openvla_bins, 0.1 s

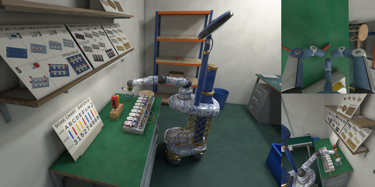R -131 35 1753, -10 55 83, 76 -50 42, 20, tips 0 -19 131, 15 9 131, -15 9 131. Base. Camera 837, 0 -90 -43

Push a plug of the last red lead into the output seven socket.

128 133 131 128 128 128 30 128 129 128 128 128 128 128 128 128 128 128 128
